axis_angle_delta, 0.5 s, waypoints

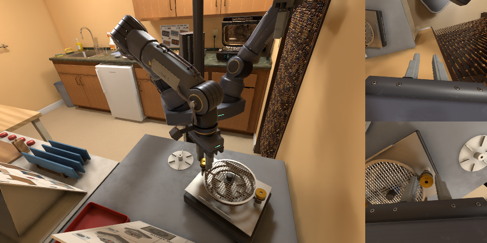R 536 -159 136, 0 0 -100, -96 -28 0, 34. L 354 158 453, 0 0 -100, -61 79 0, 24. Base. Camera 884 -286 539, -82 15 -56, 22 97 -6

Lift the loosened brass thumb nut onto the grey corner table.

right position: 0.0 0.0 0.0; rotation: 0.00 0.00 -1.00 65.0
left position: 0.0 0.0 0.0
base: 0.0 0.0 0.0
